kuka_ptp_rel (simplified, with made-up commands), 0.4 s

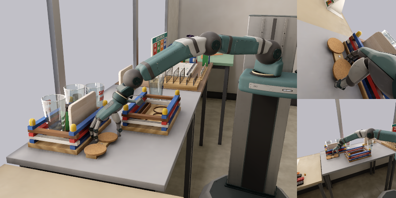R joints 40 74 41 28 0, 675 -493 823, 0 0 -100, 77 -64 0, 74, tips 15 2 124, 24 91 125, 6 91 125. Torso joints 608. Base. Camera 1518 76 1312, -86 -40 -32, -43 90 1

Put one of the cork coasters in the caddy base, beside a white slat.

PTP_REL {A1 0.00, A2 -2.94, A3 2.43, A4 0.47, A5 0.00}
GRIP(58.2)
SET_thumb({thumb_x 0.0, thumb_y 1.8, thumb_z 0.5})
SET_index({index_x -0.1, index_y -2.9, index_z 0.0})
SET_middle({middle_x 0.0, middle_y -2.0, middle_z 0.1})
